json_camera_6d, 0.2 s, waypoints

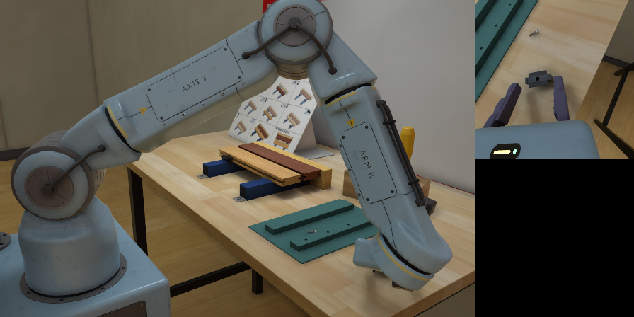R 284 184 727, 31 34 89, 92 11 -37, 57. Base. Camera 431, 0 -95 -31
{"arm": {"position": [0.284, 0.184, 0.727], "rotation": [0.219, -0.935, 0.278, 0.924, 0.107, -0.368], "gripper": 0.057}, "base": [0.000, 0.000, 0.000]}

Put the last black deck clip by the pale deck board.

{"arm": {"position": [0.284, 0.194, 0.736], "rotation": [0.219, -0.935, 0.278, 0.924, 0.107, -0.368], "gripper": 0.057}, "base": [0.000, 0.000, 0.000]}
